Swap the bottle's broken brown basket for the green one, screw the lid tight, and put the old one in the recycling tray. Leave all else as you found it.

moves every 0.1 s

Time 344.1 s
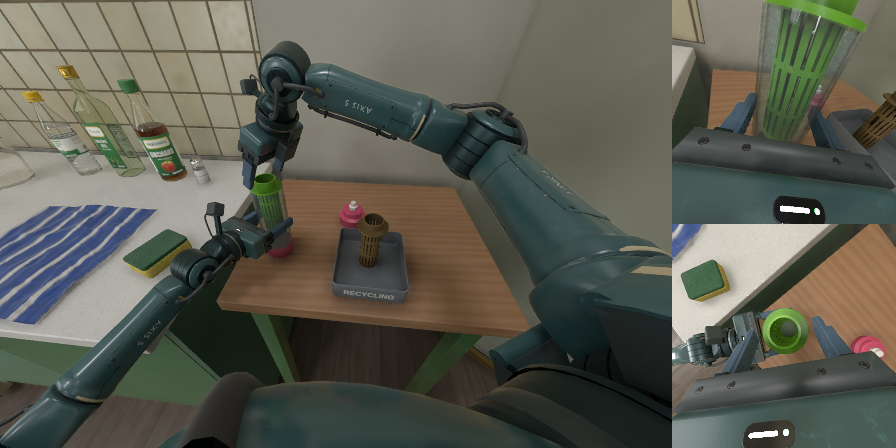C541 R460560356461589524551500586081e553534331 L463590361550512586586500449072e403597247 E478541

R512479507501489496532
R520484512501484495500
R526491515501482494500
R529499517501482493500
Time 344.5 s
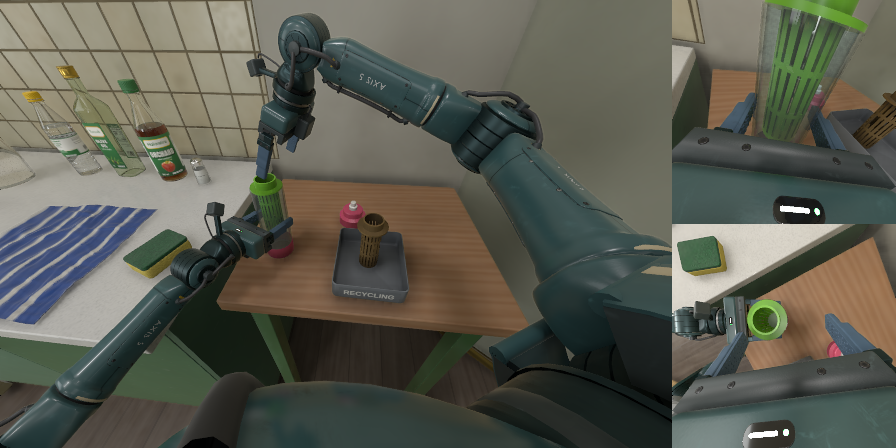C541 R469555361463591516530495595108e556531330 L463590361550512586586500449072e403597247 E478541

R530504518501482493500
R530508518502482494500
R529510518502482494500
R529512517501481493500
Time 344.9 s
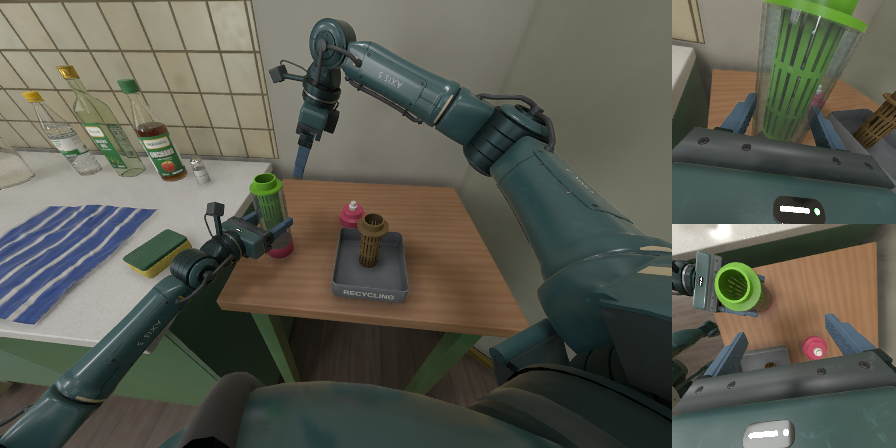C541 R480558368467594510507491599108e561532330 L463590361550512586586500449072e403597247 E478541

R528515517501481493500
R528517517502482493500
R527518516502482494500
R526519515501482493500
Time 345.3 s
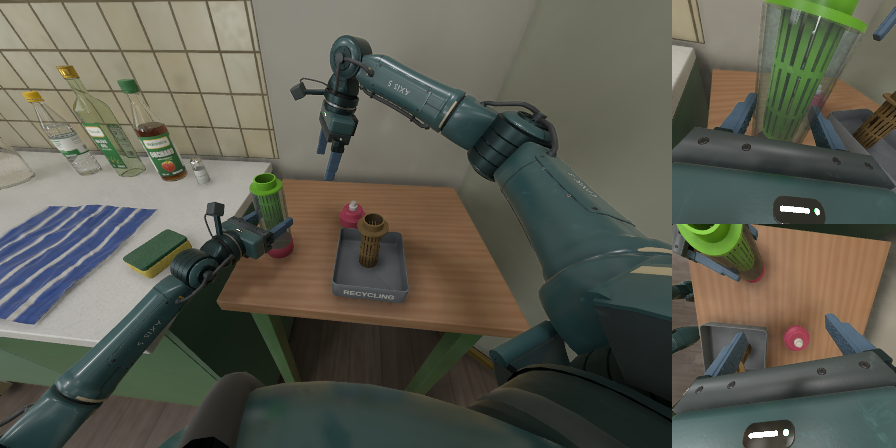C541 R491564375474596504479490597108e563534330 L463590361550512586586500449072e403597247 E478541

R525521515501482493500
R524523515502481493500
R523525514502481494500
R521527512501482494500
